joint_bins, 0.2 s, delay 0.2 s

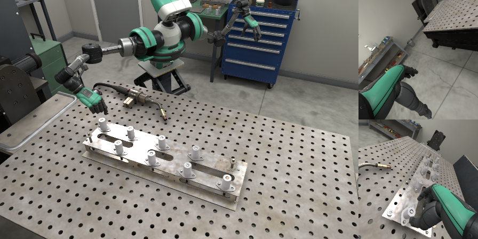R joints 77 103 -60 60 -53 89 122, 322 -667 172, -7 15 -99, 93 38 -1, 32, tips 15 15 125, 15 80 126, 6 43 74, -10 41 65, -21 40 59. L joints 19 56 46 120 69 -115 4, 368 468 230, 0 0 -100, -100 0 0, 96, tips 15 12 123, 21 -106 124, 4 -106 125, -13 -107 122, -28 -104 102. Torso joints 213. Base. Camera 1273 -1040 916, -56 52 -64, 68 73 0

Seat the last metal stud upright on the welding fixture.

113 147 107 135 158 132 102 86 128 128 128 128 128 128 128 128 128 128 128 128 128 128 128 128 128 128 128 128 128 128 255 128 128 128 128 128 128 128 128 128 128 128 128 128 128 128 128 128 128 128
